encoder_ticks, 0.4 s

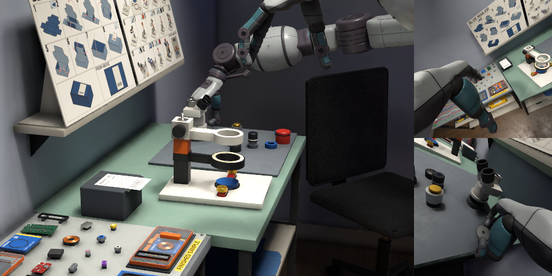R joints 106 41 -92 37 133 -59 -76, 926 -450 11, 2 4 -100, 57 82 4, 20, tips 24 30 134, 26 85 135, 9 56 80. L joints 95 87 -34 123 85 -86 35, 567 445 426, 0 0 -100, -100 0 0, 119, tips 22 14 152, 30 -130 154, 6 -130 154. Torso joints 412. Base. Camera 436 1715 662, 21 -93 -30, -98 -22 1
3250,2516,996,2472,3558,1371,1187,20,24,30,134,26,85,135,9,56,80,3124,3043,1661,3451,3016,1066,2444,119,22,14,152,30,-130,154,6,-130,154,412,0,0,2048

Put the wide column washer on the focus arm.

3276,2536,998,2511,3536,1364,1223,5,24,38,131,27,75,132,9,56,80,3124,3044,1661,3451,3016,1066,2444,119,22,14,152,30,-130,154,6,-130,154,412,0,0,2048
